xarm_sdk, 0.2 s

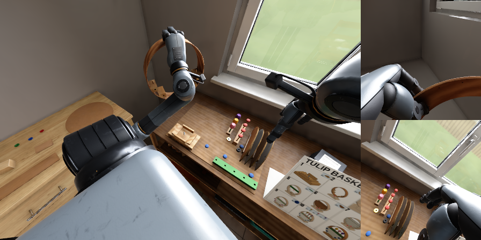R 437 16 476, 1 2 -100, 100 0 1, 96, tips 17 -13 122, 29 106 123, 6 107 125, -18 107 121. L 443 480 575, 39 92 -7, -5 -6 -100, 0, tips 17 -39 123, 24 -54 124, 6 -53 124, -13 -49 120. Base. Head 48 51. Camera 102 57 743, 42 46 -78, 74 -67 0
right.set_servo_cartesian([437.3, 15.7, 476.3, 179.5, -1.1, 90.0])
right.set_gripper_position(850)
right.move_thumb(16.8, -12.7, 121.9)
right.move_index(29.1, 105.9, 123.5)
right.move_middle(5.6, 107.0, 124.6)
right.move_ring(-18.0, 106.8, 121.1)
left.set_servo_cartesian([442.8, 480.2, 575.4, -94.2, 1.4, -23.4])
left.set_gripper_position(0)
left.move_thumb(17.0, -39.4, 122.9)
left.move_index(24.1, -53.9, 124.3)
left.move_middle(5.6, -52.7, 123.8)
left.move_ring(-12.8, -49.3, 119.9)
base.move(0.0, 0.0, 0.0)
head.move(47.6, 51.1)

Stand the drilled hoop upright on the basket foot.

right.set_servo_cartesian([437.3, 14.8, 476.4, 179.5, -1.1, 90.0])
left.set_servo_cartesian([443.2, 478.8, 576.2, -94.2, 1.4, -23.9])
left.move_thumb(22.6, -77.3, 100.0)
left.move_index(22.1, -30.9, 112.3)
left.move_middle(5.6, -42.3, 118.1)
left.move_ring(-12.7, -45.5, 118.1)
